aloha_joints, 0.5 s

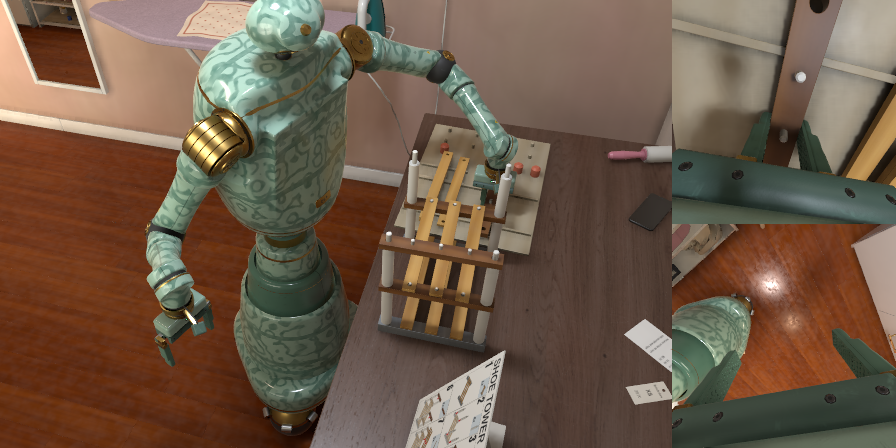R joints -24 11 56 133 141 164 74, 139 -479 120, 0 0 -100, 0 -100 0, 110. L joints 47 59 -67 85 91 -81 -25, 437 408 27, 0 0 -100, -96 -29 0, 31. Torso joints 352. Base. Camera 942 -946 1305, -45 56 -70, 80 60 -3
[0.823, 1.035, -1.165, 1.488, 1.580, -1.415, -0.428, 0.28, -0.422, 0.199, 0.972, 2.322, 2.460, 2.870, 1.292, 1.00, 0.352, 0.000, 0.000, 0.000]

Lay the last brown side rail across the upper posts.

[0.970, 1.145, -1.137, 1.742, 1.767, -1.683, -0.330, 0.00, -0.421, 0.199, 0.972, 2.321, 2.460, 2.869, 1.292, 1.00, 0.352, 0.000, 0.000, 0.000]
